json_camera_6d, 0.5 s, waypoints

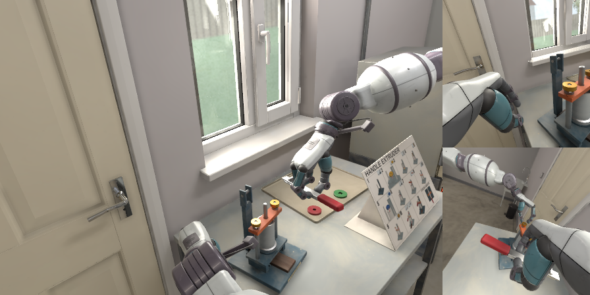R 248 132 792, 13 95 28, -92 22 -32, 3, tips 23 41 133, 27 75 135, 9 55 79. L -27 267 733, 24 59 77, 59 55 -60, 20, tips 22 -38 153, 30 -78 154, 6 -78 155. Base. Camera 663, -9 -90 -42
{"right": {"position": [0.248, 0.132, 0.792], "rotation": [0.368, 0.216, -0.905, -0.921, 0.222, -0.321], "gripper": 0.003, "thumb": [0.023, 0.041, 0.133], "index": [0.027, 0.075, 0.135], "middle": [0.009, 0.055, 0.079]}, "left": {"position": [-0.027, 0.267, 0.733], "rotation": [0.772, -0.599, 0.213, 0.589, 0.546, -0.596], "gripper": 0.020, "thumb": [0.022, -0.038, 0.153], "index": [0.030, -0.078, 0.154], "middle": [0.006, -0.078, 0.155]}, "base": [0.000, 0.000, 0.000]}

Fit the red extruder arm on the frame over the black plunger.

{"right": {"position": [0.181, 0.133, 0.702], "rotation": [0.726, 0.011, -0.688, -0.645, 0.360, -0.675], "gripper": 0.000, "thumb": [0.027, 0.062, 0.122], "index": [0.031, 0.055, 0.124], "middle": [0.009, 0.055, 0.079]}, "left": {"position": [-0.027, 0.267, 0.733], "rotation": [0.772, -0.600, 0.213, 0.589, 0.546, -0.596], "gripper": 0.020, "thumb": [0.022, -0.038, 0.153], "index": [0.030, -0.078, 0.154], "middle": [0.005, -0.078, 0.154]}, "base": [0.000, 0.000, 0.000]}
